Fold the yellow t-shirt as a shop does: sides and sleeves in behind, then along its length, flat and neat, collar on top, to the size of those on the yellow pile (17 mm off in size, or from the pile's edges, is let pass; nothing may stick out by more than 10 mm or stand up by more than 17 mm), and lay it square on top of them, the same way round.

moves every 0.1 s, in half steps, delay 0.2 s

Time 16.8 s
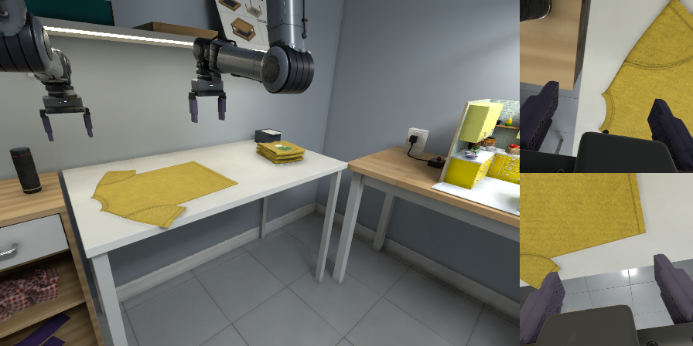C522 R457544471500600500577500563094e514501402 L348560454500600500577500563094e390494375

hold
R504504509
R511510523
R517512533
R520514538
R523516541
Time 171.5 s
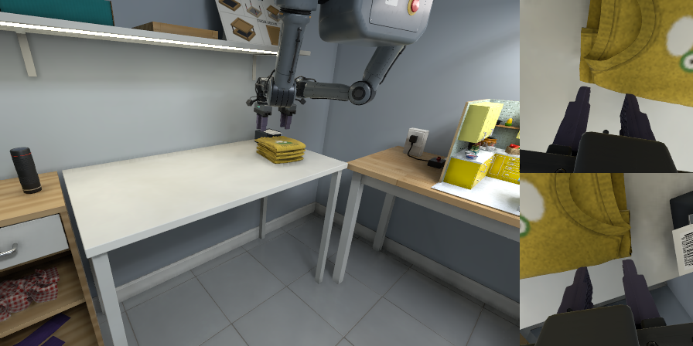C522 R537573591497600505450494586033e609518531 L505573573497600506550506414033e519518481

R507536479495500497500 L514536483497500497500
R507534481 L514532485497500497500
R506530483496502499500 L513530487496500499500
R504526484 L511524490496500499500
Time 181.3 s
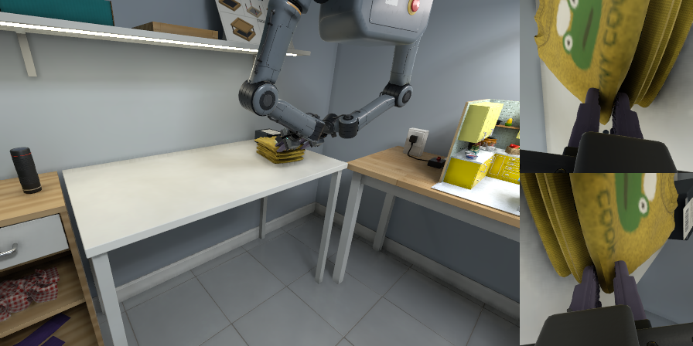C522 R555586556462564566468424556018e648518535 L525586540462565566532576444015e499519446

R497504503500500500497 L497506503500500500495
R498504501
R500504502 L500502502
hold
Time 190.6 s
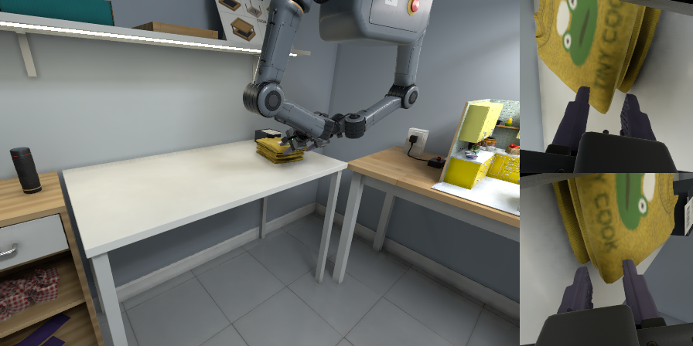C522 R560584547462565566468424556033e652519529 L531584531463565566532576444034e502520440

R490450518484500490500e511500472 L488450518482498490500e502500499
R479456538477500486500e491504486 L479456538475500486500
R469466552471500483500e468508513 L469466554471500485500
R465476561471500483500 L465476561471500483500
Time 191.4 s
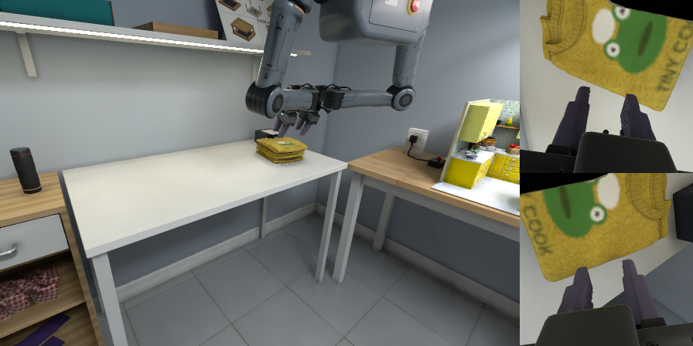C522 R550569564479591537455458578033e644521526 L522569548479590537545543421034e505522450

R471506551469502482500 L469504550469500482500
R475508545471502483500 L473508545471500483500
R479510538473500485500 L479512538473500483500
R483518527477500486500 L483520527477500486500
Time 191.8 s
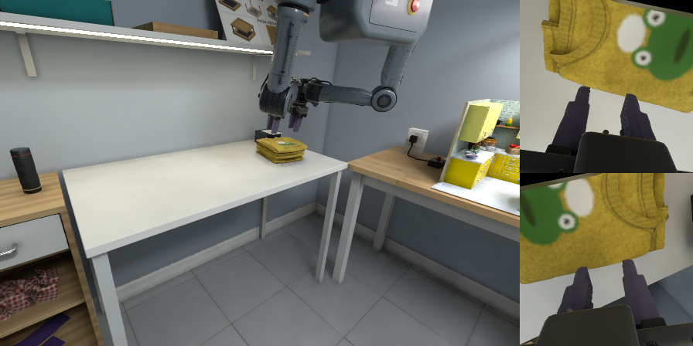C522 R545570574490598517451480585033e629523525 L516570558490598517549520415034e513522461

R489522520482500490500 L489522520480500489500
R495516511489500493500 L496514509
hold
L499502498500500500500
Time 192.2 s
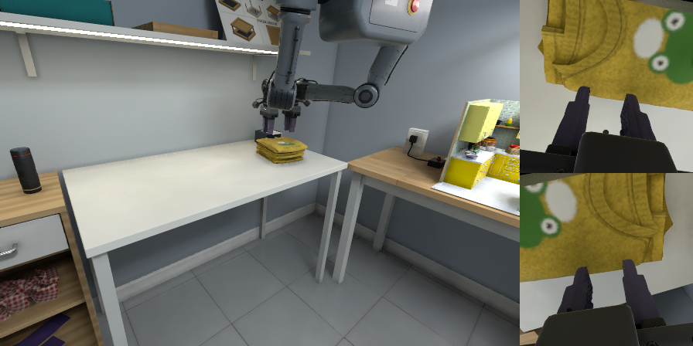C522 R541574580500600500450500587033e613520528 L513574563500600500550500413034e519520476

hold
L500498502
R500504500 L500502502
R500522498 L500522500
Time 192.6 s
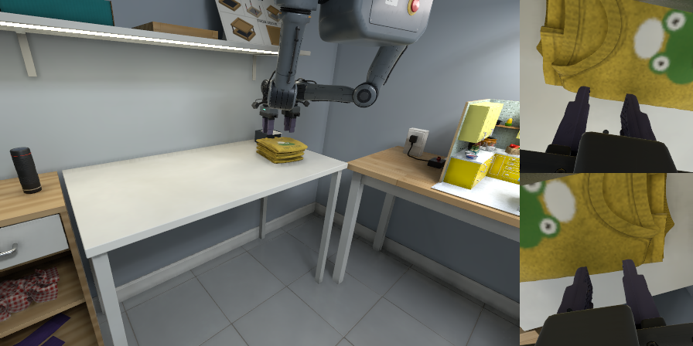C522 R541574580500600500450500587033e612520528 L513574563500600500549500413034e519520477

R500538498 L500538500
R500540498 L502540499
R500534500 L500534500
R500526502 L500526500
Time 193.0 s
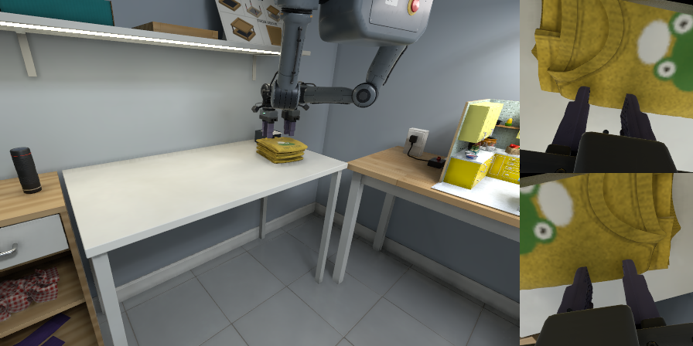C522 R542580580500600500450500587033e611520527 L513580563500600500550500413034e522520478

R498520500 L500520500
R500514500 L500514500
R502510500 L500508500
R500506502 L500506500
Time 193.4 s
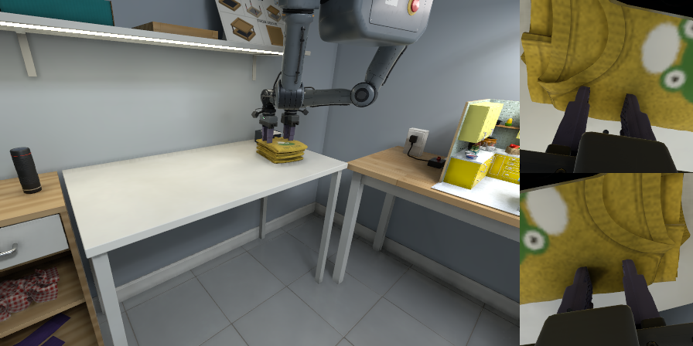C522 R541585580500600500450500587033e609520524 L513585563500600500550500413034e525519478

L500506500
R497502503 L500504502
R497502505 L497502505
R496500507 L494500509
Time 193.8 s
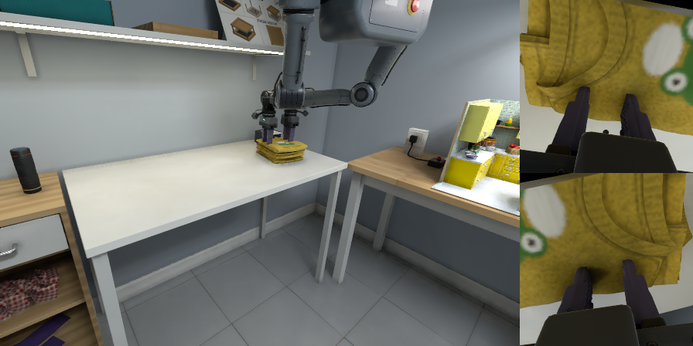C522 R541586580500600500450500587033e608520524 L513586563500600500550500413034e526519478

R496500509 L493500511
R493500511 L493500511
R493500511 L494500509
R493500511 L493500511
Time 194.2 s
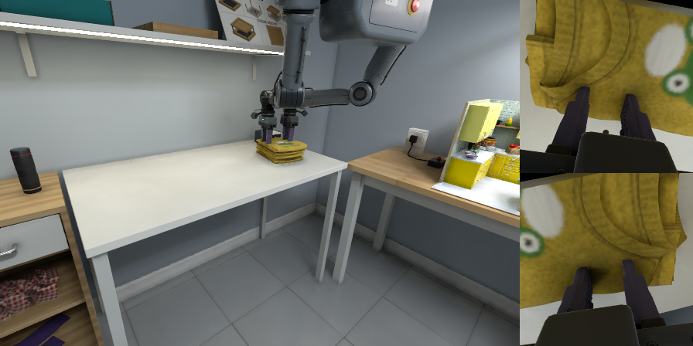C522 R540586581500600500450500587033e607519525 L512586565500600500549500413034e526519480

R496500509 L495500511
R497500505
R500502502
hold
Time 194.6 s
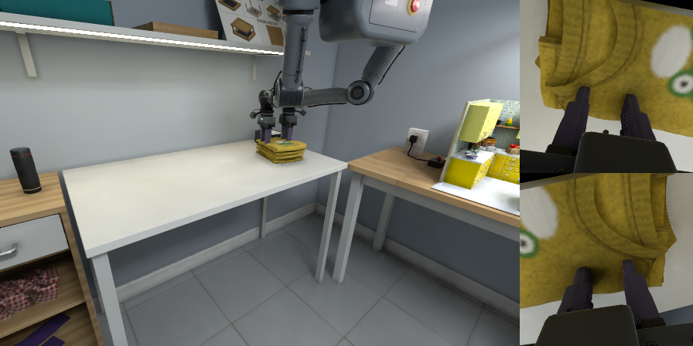C522 R539586584500600500450500587033e605518526 L510586567500600500550500413034e526518482

R500500500
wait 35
R499502504 L497502503
R496502507 L496502507
R493500511 L496500509
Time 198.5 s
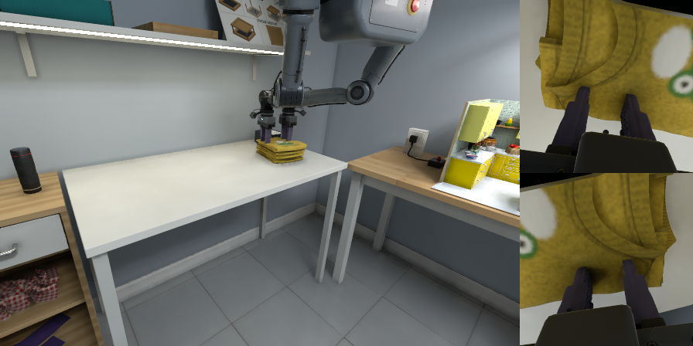C522 R539587584500600500450500587033e605518527 L511586567500600500550500413034e526518483

R493500511 L493500511
R493500511 L493502511
R493500511 L493500511
R493500511 L493500511e493498502
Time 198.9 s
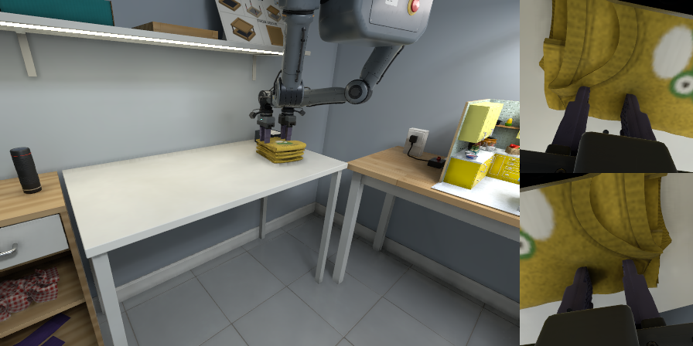C522 R538587586500600500450500587034e603517528 L510587569500600500550499413034e525517485

R496502509 L494500509500500500497e491498502
R497500505 L495500505500498500496
L500500502500498500509
hold
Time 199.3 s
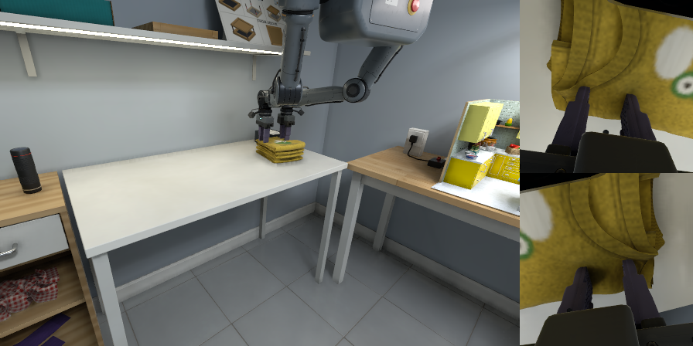C522 R537587587500600500450500587034e601516529 L508587571500600500549499413034e524516486

L498500500502500500490
L500500502502500500503
L500502500
hold
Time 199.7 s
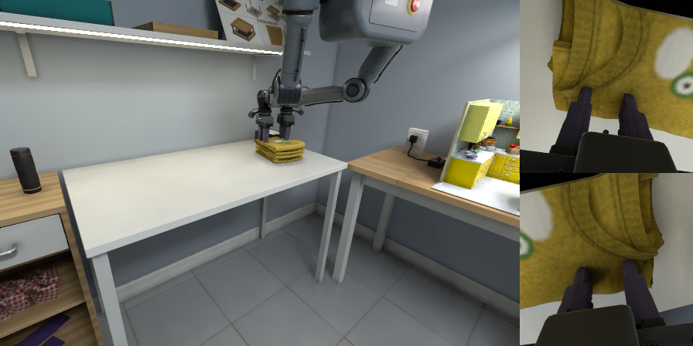C522 R537587588500600500450500587033e601516529 L508586571500600500550500414031e524516485

hold
hold
hold
R500498502 L500498500
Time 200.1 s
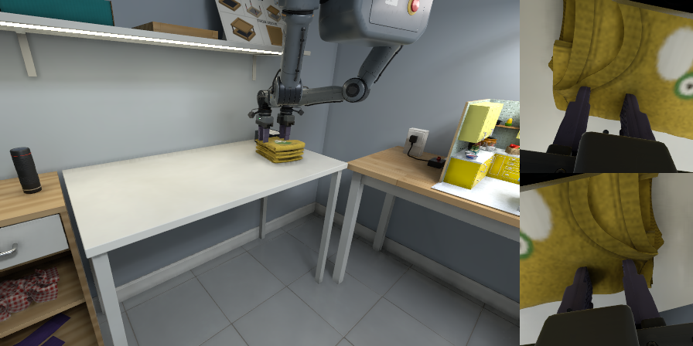C522 R537587588500600500450500587033e601516529 L508587571500600500550500414033e524516485

R500494502 L500494502
R500490502 L500490502
R500488502 L500486502
R500482500 L500482502
R498474500 L500474502
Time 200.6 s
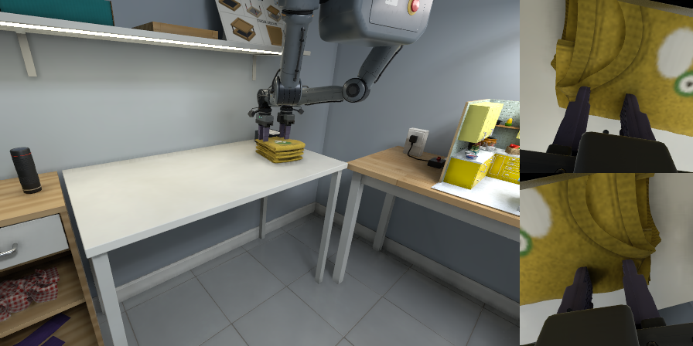C522 R537585588500600500450500587033e602516530 L508585571500600500550500414034e524517485

R499464498 L500464498
R500454498 L500454498
R503448497 L503446497
R503446497 L503446497
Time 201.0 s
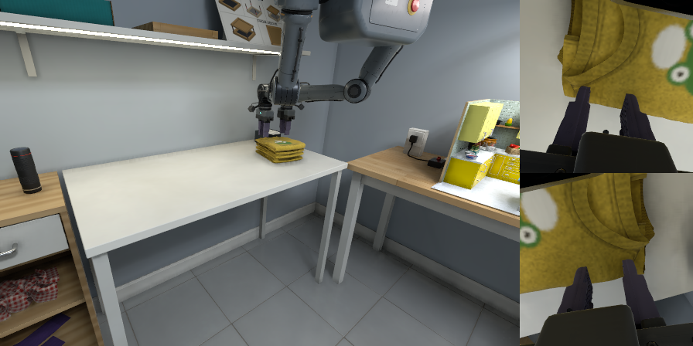C522 R537577588500600500450500587033e604517531 L508577571500600500550500413034e521517484

R503466497 L501466496
hold
L500500498498500500500
L500502500
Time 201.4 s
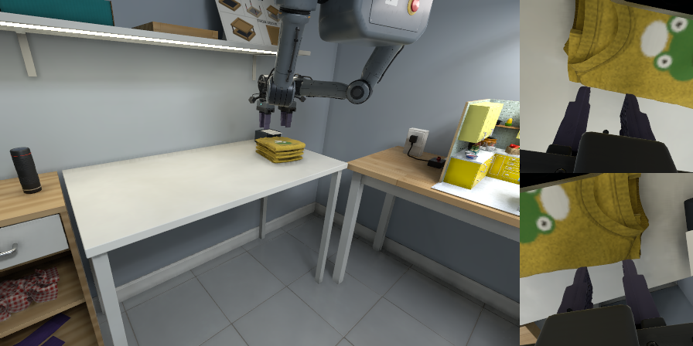C522 R537569587500600500450500587033e607517533 L509569571500600501550500413034e518517483

hold
R500504500500500500496 L498504500500500500496
R504524501 L493526502
R506548499 L489550504500502500500
